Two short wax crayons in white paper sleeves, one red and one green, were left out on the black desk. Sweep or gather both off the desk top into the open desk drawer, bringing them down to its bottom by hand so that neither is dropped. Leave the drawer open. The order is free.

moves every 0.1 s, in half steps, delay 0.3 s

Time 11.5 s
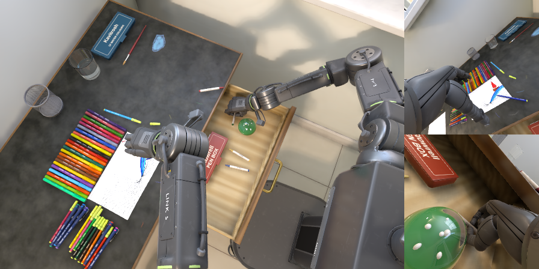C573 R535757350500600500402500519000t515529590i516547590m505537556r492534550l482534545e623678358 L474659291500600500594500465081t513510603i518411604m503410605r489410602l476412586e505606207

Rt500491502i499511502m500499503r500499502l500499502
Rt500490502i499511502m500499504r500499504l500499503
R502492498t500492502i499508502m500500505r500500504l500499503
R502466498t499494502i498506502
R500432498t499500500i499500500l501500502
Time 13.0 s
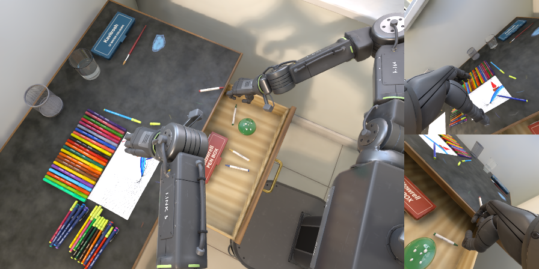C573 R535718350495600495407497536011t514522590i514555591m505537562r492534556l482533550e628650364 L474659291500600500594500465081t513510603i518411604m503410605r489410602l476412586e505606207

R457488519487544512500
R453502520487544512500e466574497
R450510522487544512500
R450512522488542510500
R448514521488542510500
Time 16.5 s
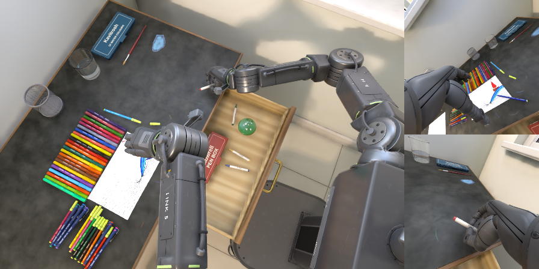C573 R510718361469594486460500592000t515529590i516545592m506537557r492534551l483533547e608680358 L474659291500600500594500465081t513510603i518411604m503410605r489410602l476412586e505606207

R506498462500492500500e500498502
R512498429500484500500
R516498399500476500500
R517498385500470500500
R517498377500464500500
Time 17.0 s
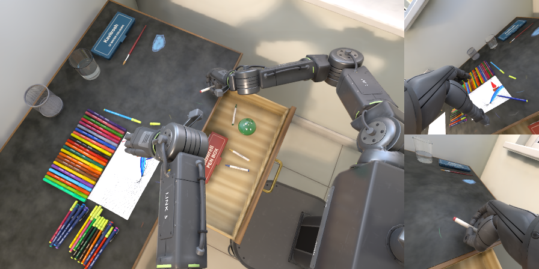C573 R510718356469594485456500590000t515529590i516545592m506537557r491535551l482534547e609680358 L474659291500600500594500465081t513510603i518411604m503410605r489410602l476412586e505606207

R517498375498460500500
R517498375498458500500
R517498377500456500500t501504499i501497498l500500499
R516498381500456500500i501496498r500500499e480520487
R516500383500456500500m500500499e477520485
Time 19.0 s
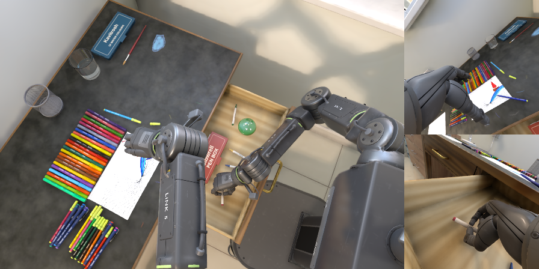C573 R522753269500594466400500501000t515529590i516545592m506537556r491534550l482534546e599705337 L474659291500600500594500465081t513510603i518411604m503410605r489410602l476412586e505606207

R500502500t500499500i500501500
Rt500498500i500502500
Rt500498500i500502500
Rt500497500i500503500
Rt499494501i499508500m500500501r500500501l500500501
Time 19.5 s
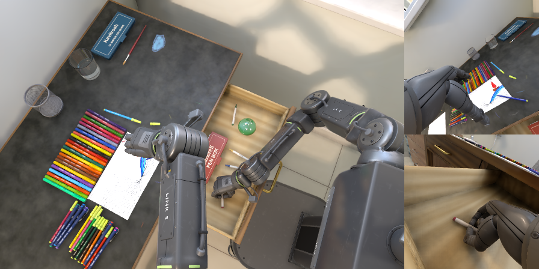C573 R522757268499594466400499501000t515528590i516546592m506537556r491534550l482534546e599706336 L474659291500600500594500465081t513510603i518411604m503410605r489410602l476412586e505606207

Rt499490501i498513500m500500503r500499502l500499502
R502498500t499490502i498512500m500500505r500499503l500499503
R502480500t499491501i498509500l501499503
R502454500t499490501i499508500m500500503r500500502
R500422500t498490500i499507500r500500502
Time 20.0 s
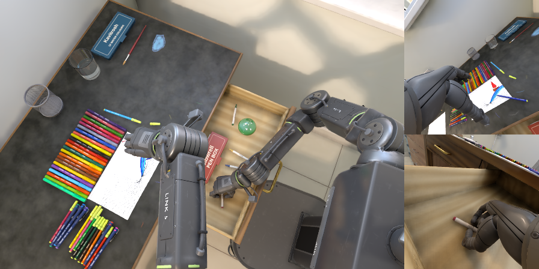C573 R522757269499594466400500501014t515521590i514557591m506537559r492534552l482533547e599706336 L474659291500600500594500465081t513510603i518411604m503410605r489410602l476412586e505606207

R500398498i499507500
R502386500t499498500i499504500
R503382503t500501500i500502500r500500501e468472526
R508384512e469466530
R510384521m500500501e470458534
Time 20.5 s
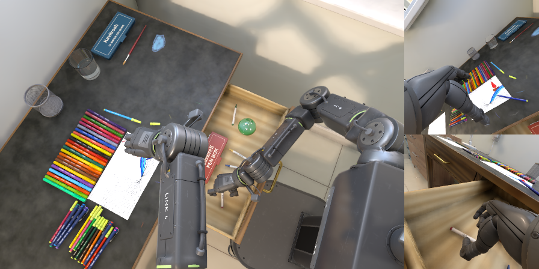C573 R522740269499594466400499501031t512509591i513568591m506537562r492533555l482532550e597703339 L474659291500600500594500465081t513510603i518411604m503410605r489410602l476412586e505606207

R512390527e477452540
R515400534e479436549
R512430527500500498500e485444542
hold
hold
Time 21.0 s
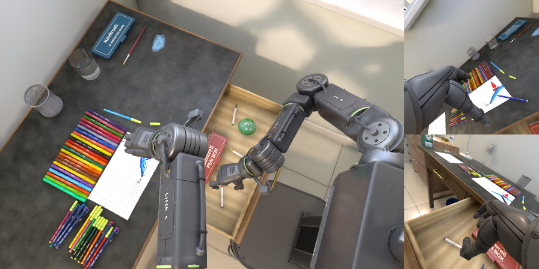C573 R524715274499594466400499501030t513510591i513568591m506537563r492533555l482532550e591693348 L474659291500600500594500465081t513510603i518411604m503410605r489410602l476412586e505606207

hold
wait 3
R500500500
hold
hold
hold
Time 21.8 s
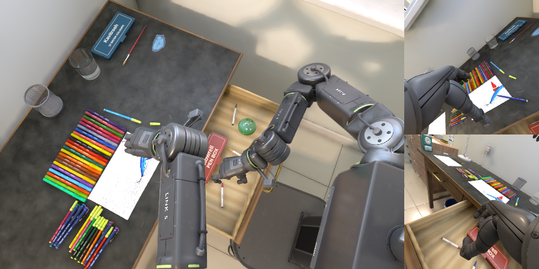C573 R524711276500594466400500501030t513510591i513568591m506537563r492533555l482532550e590689351 L474659291500600500594500465081t513510603i518411604m503410605r489410602l476412586e505606207

hold
hold
hold
hold
hold
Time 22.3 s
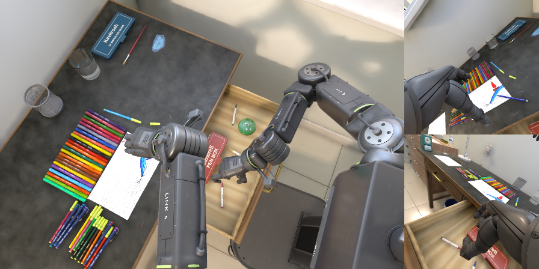C573 R524711276500594466400500501030t513510591i513568591m506537563r492533555l482532550e590689351 L474659291500600500594500465081t513510603i518411604m503410605r489410602l476412586e505606207

hold
hold
hold
hold
hold
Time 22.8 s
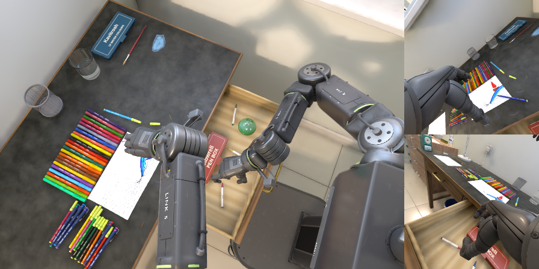C573 R524711276500594466400500501030t513510591i513568591m506537563r492533555l482532550e590689351 L474659291500600500594500465081t513510603i518411604m503410605r489410602l476412586e505606207

done
